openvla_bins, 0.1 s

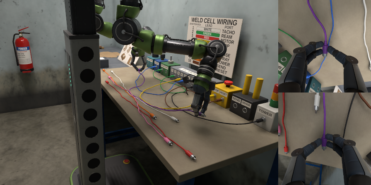R 233 74 818, -2 93 36, 64 -27 72, 8, tips 0 -14 144, 12 10 146, -12 10 146. L 3 -157 1392, 8 93 35, -98 2 19, 8, tips 0 14 144, 12 -11 146, -12 -10 145. Base. Camera 436, 2 -93 -37

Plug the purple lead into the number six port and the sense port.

136 127 130 128 115 123 0 128 128 128 128 128 128 128 128 128 140 131 118 126 141 130 1 128 128 128 128 128 128 128 128 128 128 128 128
